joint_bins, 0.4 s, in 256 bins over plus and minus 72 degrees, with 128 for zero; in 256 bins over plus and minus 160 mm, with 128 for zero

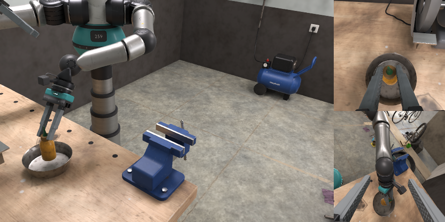R joints 77 62 -37 97 -60 90 -60, 405 -179 399, 20 74 -64, 92 7 37, 80. L joints 83 3 -97 74 -125 52 52, 539 -159 119, 53 -35 -77, -54 -84 2, 26. Torso joints 318. Camera 1312 52 647, -84 18 -50, 18 98 6

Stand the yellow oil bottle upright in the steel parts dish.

128 128 128 128 128 128 128 255 125 127 127 125 126 125 128 0 128
